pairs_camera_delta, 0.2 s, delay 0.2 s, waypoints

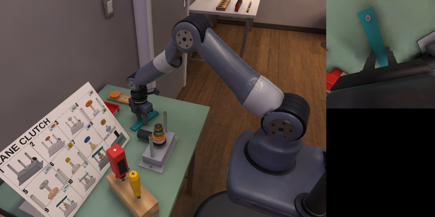R -97 59 1063, 4 77 63, 74 40 -54, 32. Base. Camera 1533, -3 -77 -64

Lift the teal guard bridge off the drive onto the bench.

position x=+0 y=-1 z=-1 rotation rx=+0.0 ry=+0.2 rz=+0.2 grip=+12 | base forward=+0 left=+0 turn_left=+0.0
